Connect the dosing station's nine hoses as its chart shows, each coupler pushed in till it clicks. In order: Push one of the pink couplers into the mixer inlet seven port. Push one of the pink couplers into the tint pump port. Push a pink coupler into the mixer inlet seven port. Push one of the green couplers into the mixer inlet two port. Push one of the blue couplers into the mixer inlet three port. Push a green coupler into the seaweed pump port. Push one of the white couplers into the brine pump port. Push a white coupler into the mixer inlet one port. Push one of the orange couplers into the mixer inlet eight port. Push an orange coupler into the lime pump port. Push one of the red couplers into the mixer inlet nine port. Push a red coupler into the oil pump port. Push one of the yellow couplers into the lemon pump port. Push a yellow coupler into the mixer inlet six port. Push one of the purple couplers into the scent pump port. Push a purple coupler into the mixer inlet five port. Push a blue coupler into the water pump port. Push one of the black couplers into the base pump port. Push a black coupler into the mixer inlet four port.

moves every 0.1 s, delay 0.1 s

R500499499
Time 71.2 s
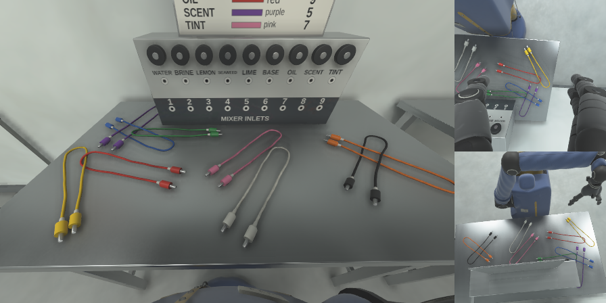C543 R410485295499600499400499500152t500408677i515590678m485590678e517422261

R500498499
R500496499e500497501
R500492498e501493502
R500489499e501489502
R500486499e500487502
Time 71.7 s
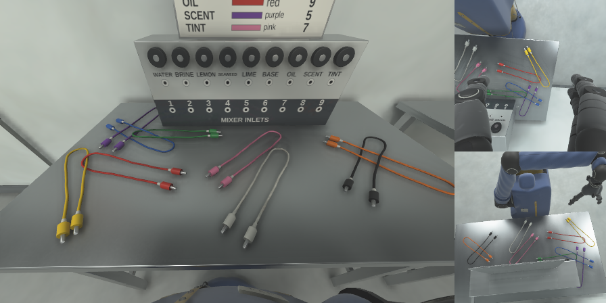C543 R410485295499600499400499500152t500408677i515590678m485590678e516423261

R500483499e500484502
R500480499e500481502
R501477498e500479499
R500475498e498478493
R500474499e496479490
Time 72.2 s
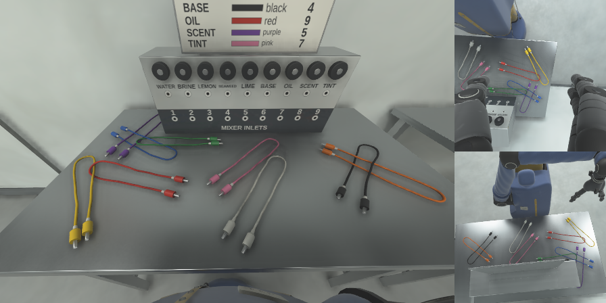C543 R410484295499600499400499500152t500408677i515590678m485590678e516423261

R500475499e497479493
R500478499e500479500
R500479499e500479501
R500479499e499480500
R500480498e500480502
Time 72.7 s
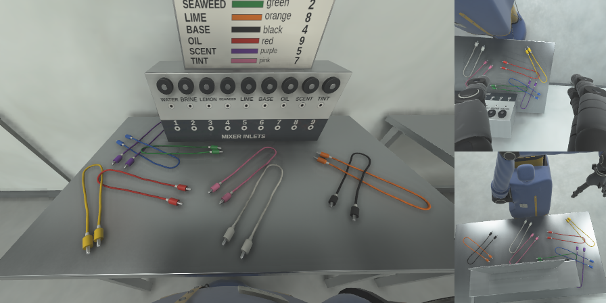C543 R410483295499600499400499500152t500408677i515590678m485590678e515423258

R500479498e500480502
R501478499e500479500
R500479499e500479501
R500478498e500479500
R500478499e500479502
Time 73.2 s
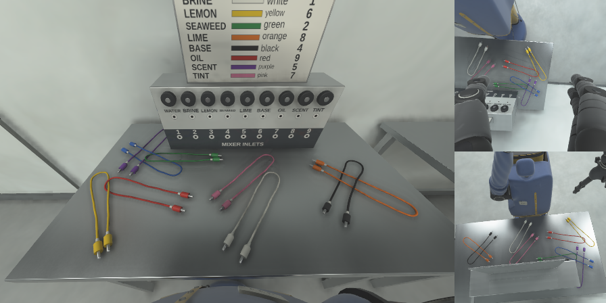C543 R410483295499600499400499500152t500408677i515590678m485590678e515422258

R500478499e500479501
R500479499e500479501
R500479498e500480502
R500477498e499480499
R501478499e500479499
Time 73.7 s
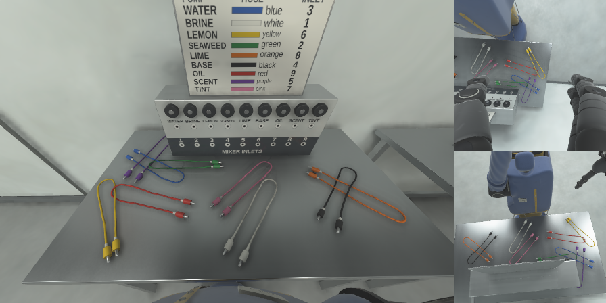C543 R410483295499600499400499500152t500408677i515590678m485590678e515423258

R501479498e500479501
R500480498e500480503
R500480499e500480503
R500478499e499480499
R500478498e500479499
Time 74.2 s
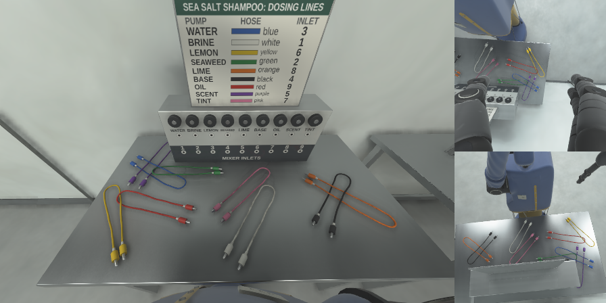C543 R410483295499600499400499500152t500408677i515590678m485590678e515423258

R500479498e501479502
R500479499e500479502
R500477499e499479500
R500477498e500479500
R500478498e500479501
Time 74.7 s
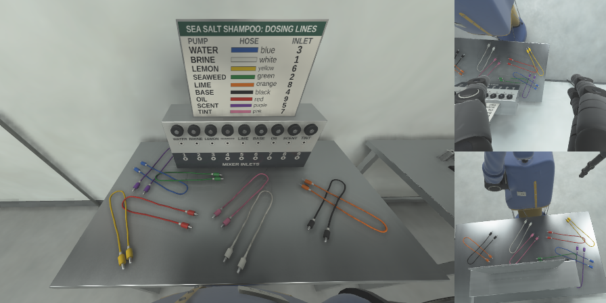C543 R410483295499600499400499500152t500408677i515590678m485590678e515423258

R501479499e500479502
R501478499e500479500
R500478498e500479501
R500479498e500479502
R500478499e499479500
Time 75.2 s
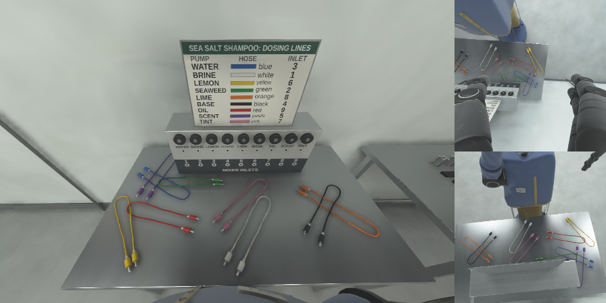C543 R410483295499600499400499500152t500408677i515590678m485590678e516422258

R500477499e499479499
R500477498e500479500
R500479498e501479502
R500480498e501480504
R500482499e502480508
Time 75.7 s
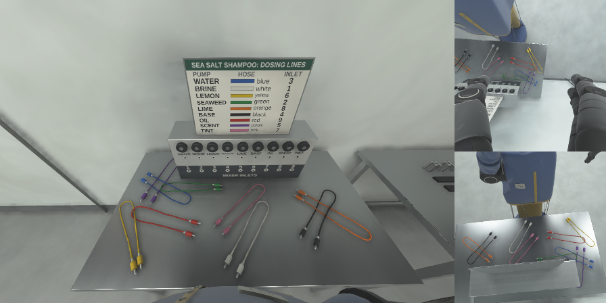C543 R410483295499600499400499500152t500408677i515590678m485590678e515423258

R500485499e504481513
R501488498e503486509
R501491498e501492503
R500494498e500496499
hold
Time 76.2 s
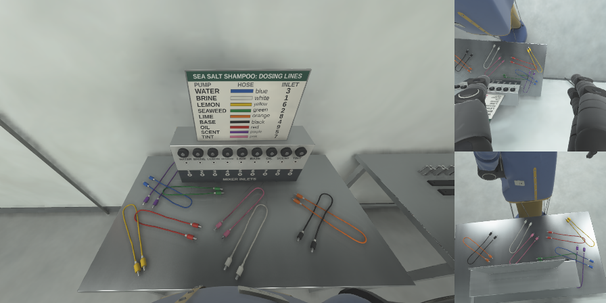C543 R410485295499600499400499500152t500408677i515590678m485590678e517422261

hold
hold
hold
R500497498
R500493498e499495500
R500488498e500488502
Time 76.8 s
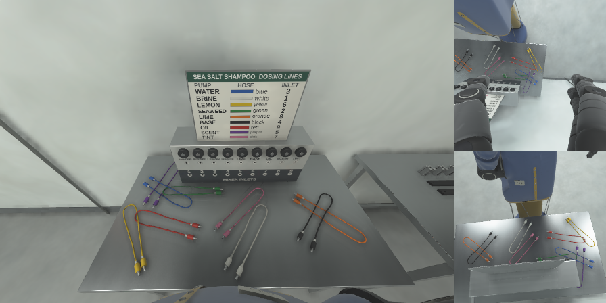C543 R410485295499600499400499500152t500408677i515590678m485590678e516422261

R500481499e501482502
R501476499e498479496
R501471498e495478488
R500474498e497479492
R499478497e499479499
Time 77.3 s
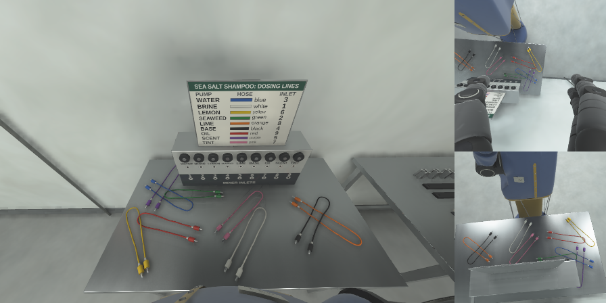C543 R410483295499600499400499500152t500408677i515590678m485590678e516422258

R500480499e500479502
R501478500e499479499
R501478499e499479499
R500479497e500479501
R500478497e500479501
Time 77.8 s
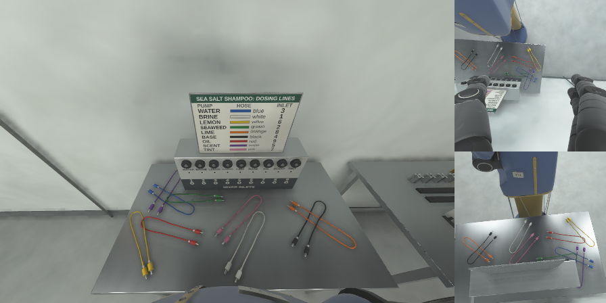C543 R410483295499600499400499500152t500408677i515590678m485590678e515421257

R500478498e500479501
R500479498e500479502
R500479499e500480502
R500481499e502480507
R500487498e504483514
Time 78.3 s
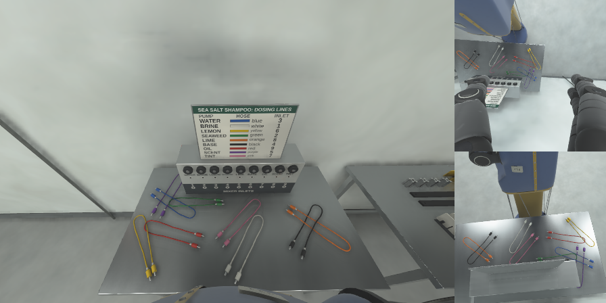C543 R410483295499600499400499500152t500408677i515590678m485590678e515422258

R501494498e503491511
R501498499
hold
hold
hold
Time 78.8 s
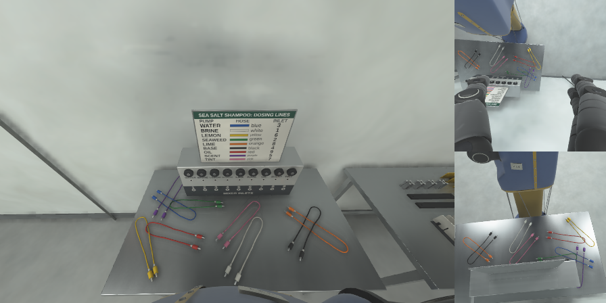C543 R410485295499600499400499500152t500408677i515590678m485590678e517422261

R501499498502496501500t500503500i500497500m500497500e508498502
R503503501504492501500t500512500i500489500m500489500
R509516507505489502500i500489500m500489500
R515529514505487503500t500510499i500489499m500489499
R519536520505487504500t500508499i500490499m500490499e542508559
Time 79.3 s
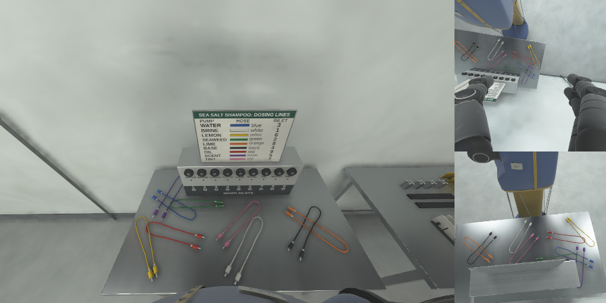C543 R413490298497600505401498487137t500420677i515579679m485579679e528423276

R520539520505488504500t500507500i500489500m500489500
R520541518504488504500t500506500i500488500m500488500
R519542516504488504500t500506500i500488500m500488500
R518542517505488504500t500507500i500488500m500488500e534516540
R518542518505488504500t500508500i500488500m500488500e532516535
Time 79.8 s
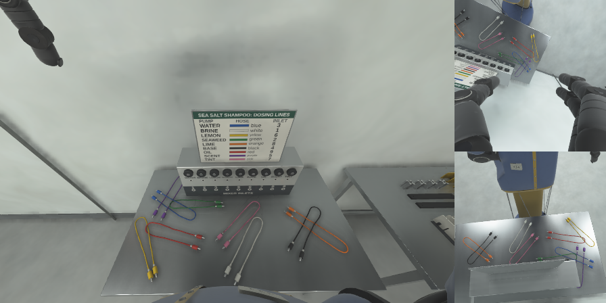C543 R422511308490599511406494466111t500429677i515563678m485563678e543429296

R519542518504489504500t500508500i500488500m500488500e531518535
R519543518503489504500t500509500i500488500m500488500e531521535
R520544516503489504500t500509500i500488500m500488500e530522534
R520544514503489504500t500510500i500488500m500488500e530523532
R520545511503489504500t500509500i500488500m500488500e529524530
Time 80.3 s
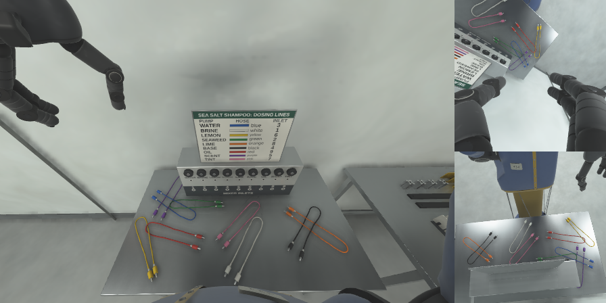C543 R434538319479596516417491445077t500443677i515543678m485543678e563441317

R519546509503489504500t500511500i500488500m500488500e528526530
R519545508503490504500t500512500i500488500m500488500e527528529
R520545508502490504500t500512500i500494500m500494500e528529529
R520546508502490504500t500512500i500495500m500495500e528532529
R520546508502490504500t500512500i500496500m500496500e529534528
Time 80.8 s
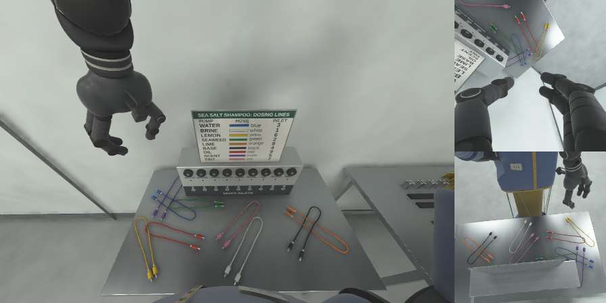C543 R443561324469594515429488430047t500459677i515528678m485528678e574452329

R520547508502490504500t500512500e529538528
R520546508502490505500t500505499i500495499m500495499e531540527
R520546508501490505500t500502500i500499500m500499500e533544526
R521546507501490504500t500505499i500497499m500497499e534548525
R520547505501490504500t500511497i500493498m500493498e535551523
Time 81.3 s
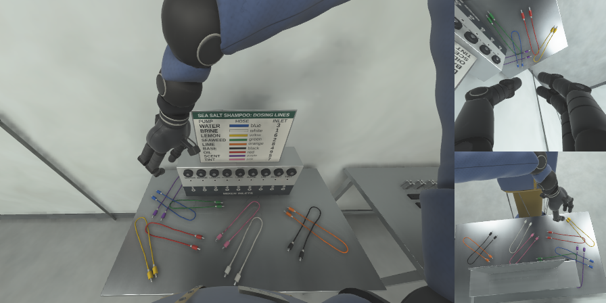C543 R455587329458590512445485418029t500472676i515523678m485523678e588473344

R520547504501490505500t500501500i500501500m500501500e537554519
R520546501501490505500i500503501m500503501
R520546499501490505500
R520547497501490505500e541560509
R520546496500490505500e541559503
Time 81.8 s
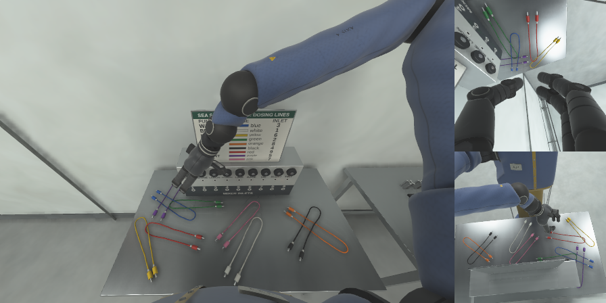C543 R466612331449586504463483409026t500474676i515523678m485523678e607501354

R520545495500490504500e542559499
R519546495500490504500e542559495
R519545495500489505500e542556490
R519545495499489505500e540553487
R518543495499488506500e537550484
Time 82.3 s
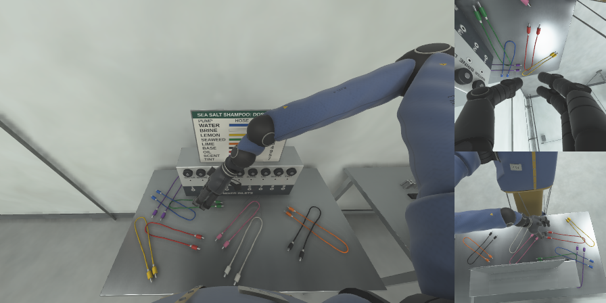C543 R477638329442581493484480403027t500474676i515524678m485524678e626532353

R517540496499487506500e533544483
R511526498499488505500e523529487
R504511499499490504500e512512493
R499502500499494503500
R498499499
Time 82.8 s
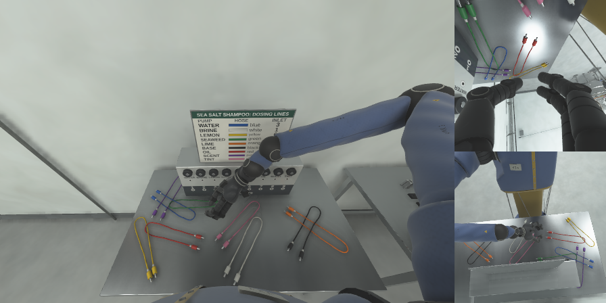C543 R484656328437574478508478403027t500474676i515524678m485524678e638551347

hold
hold
hold
hold
R498498499
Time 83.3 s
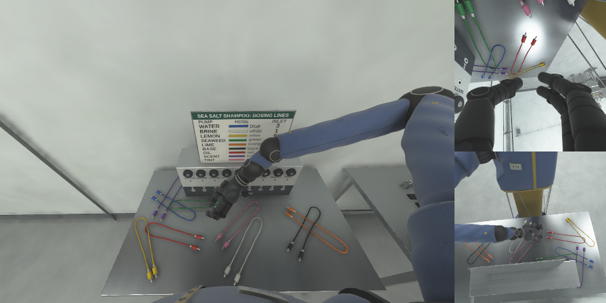C543 R484656328436573477509478403027t500474676i515524678m485524678e639551347

R497498498
hold
hold
hold
B497500500
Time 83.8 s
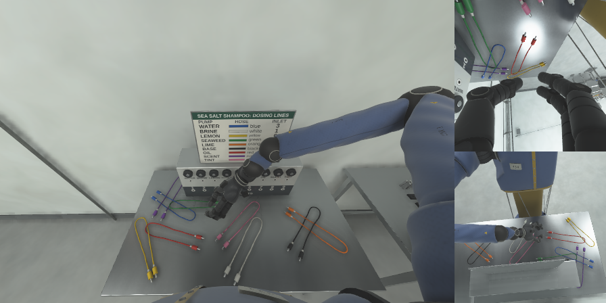C543 R484656327436574477509478403027t500474676i515524678m485524678e639551347

B486501500
B472502500
R498497494 B460502500
B454502500
B457503500
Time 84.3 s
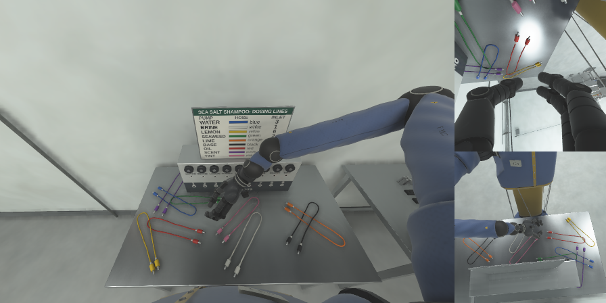C543 R483656325436573477509477403027t500474676i515524678m485524678e638551345

B469502499
B485501499
hold
hold
hold
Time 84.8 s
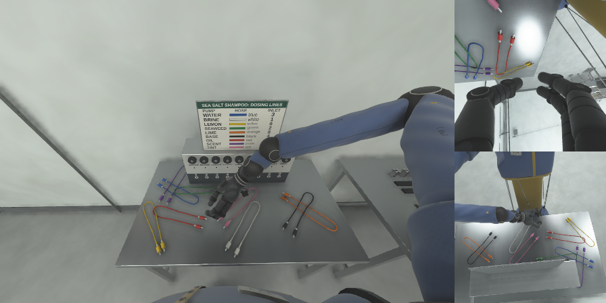C543 R484656329436574477509478403027t500474676i515524678m485524678e639552350

hold
hold
hold
hold
hold
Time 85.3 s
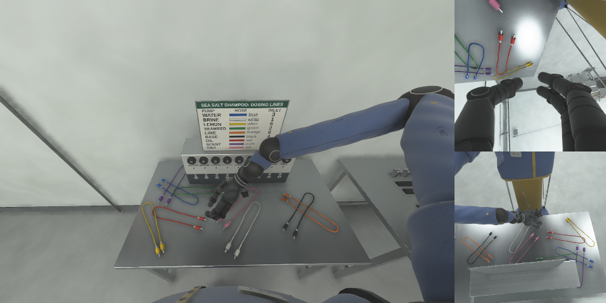C543 R484655327436574477509478403027t500474676i515524678m485524678e638551348

hold
R503508501499497501500
R507518503499493503500
R512531506498490504500
R517542508498489505500e506523495
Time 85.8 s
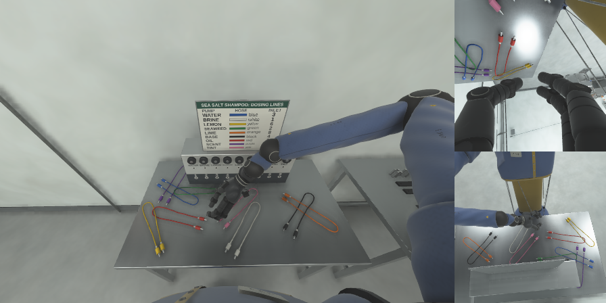C543 R486661329436571472517477404027t500474676i515524678m485524678e640557346

R519547510498489505500e501523498
R519547511498489504500e496523501
R519546510497490504500e493521503
R518546509497491503500
R516546508498491503500
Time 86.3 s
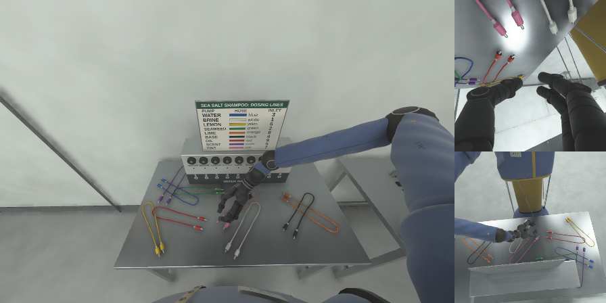C543 R495684333437564457536475410027t500474676i515524678m485524678e638567346

R513543507498491503500
R508534504499494501500
R502521502500497500500
R499509499
hold
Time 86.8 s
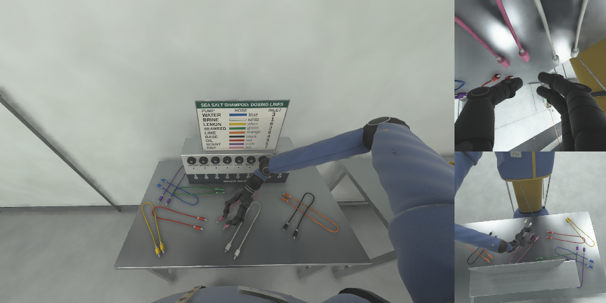C543 R502704336440560446549474417027t500474676i515524678m485524678e631577350

hold
R499499499500500500500
hold
hold
R499506500t500503500i500498500m500498500
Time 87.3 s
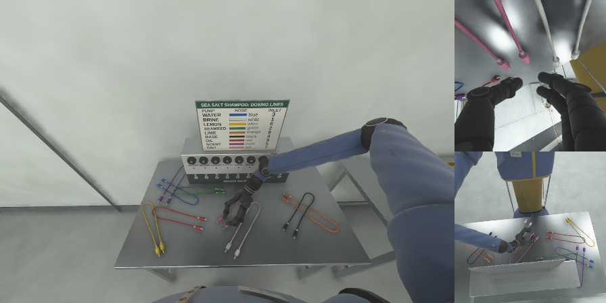C543 R502705337440560446549474417027t500474676i515524678m485524678e630578350

R499514500t500504499i500497499m500497499e497513499
R499519500t500502500i500498500m500498500e498523496
R500521501t500504499i500497499m500497499e499522495
R500520500t500499501i500501501m500501501e495516499
R499517500t500503499i500498499m500497499
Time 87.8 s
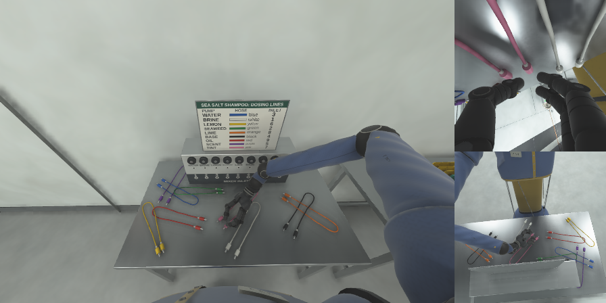C543 R502713337440559446549474417021t500477676i515522678m485522678e629585349

R498511499501500499500t500498501i500501501m500501501
R499506499
R500503499
Rt500502501i500497500m500496500
Rt500503501i500496500m500495500
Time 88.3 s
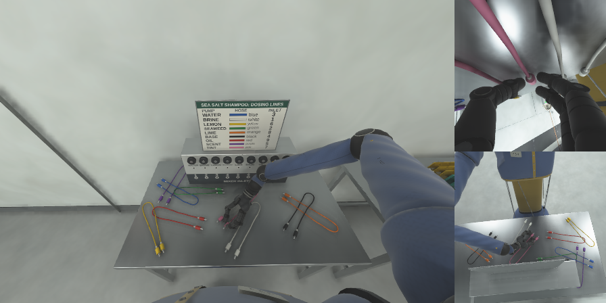C543 R502718338441560446549474417020t500479676i515522678m485522678e627588350

Rt500503501m500494500
Rt500504500i500495500m500495500
Rt500505500m500494500
Rt500505500i500495500m500494500
Rt500505500i500499500m500494500
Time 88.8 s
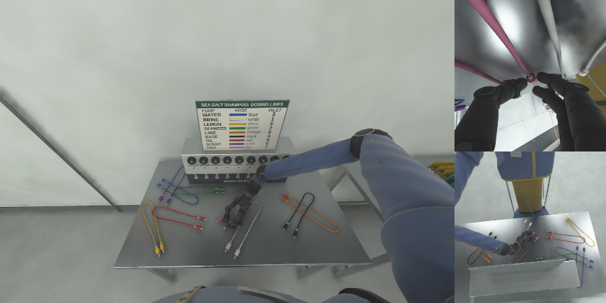C543 R502718338441560446549473417011t500484676i515521678m485515678e627588350

Rt500500499m500494500
Rt500505498i500494498m500496498
Rt500514493i500486495m500491494
Rt500523488i500479492m500485491
Rt500522488i500476491m500486492
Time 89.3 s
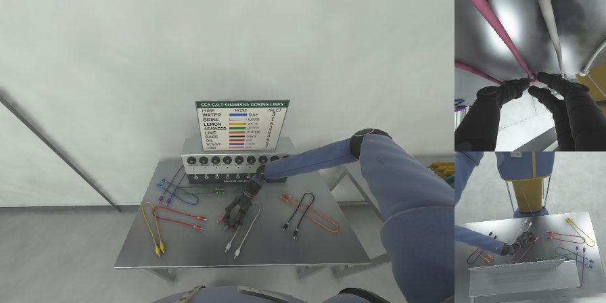C543 R502718338441560446549473417000t500490675i515521678m485504675e627588350

Rt500517491i500479493m500490496
Rt500513494i500482494m500494498
Rt500514493i500481493m500493497
Rt500518491i500476491m500490495
R500502498t500519490
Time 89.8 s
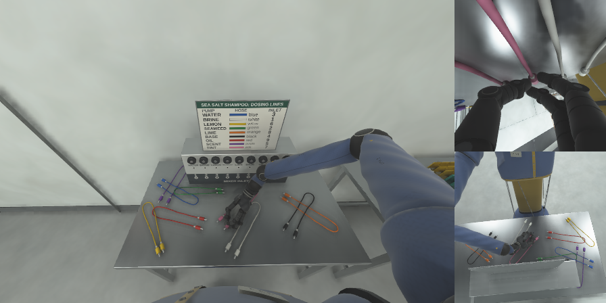C543 R502718338441560446549473417000t500491674i515521678m485502674e627588350

R500498498i500475490m500489494
R500492498
R499483499t500517491i500477491m500491495
R499476499t500512495i500481494m500496498
R499477498t500506498i500486496m500499500
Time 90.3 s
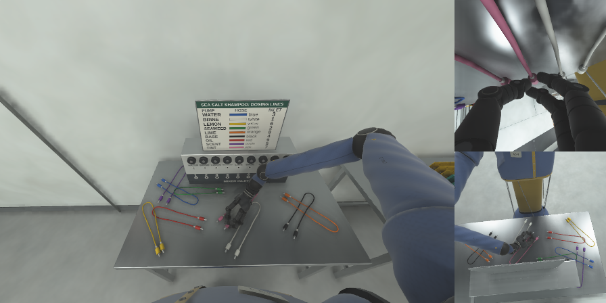C543 R502713337441560447549474417000t500491674i515521678m485501674e630584349

R499483499t500506498m500501500
R499490499i500487495
R499496500t500508496i500486495m500498499
hold
hold
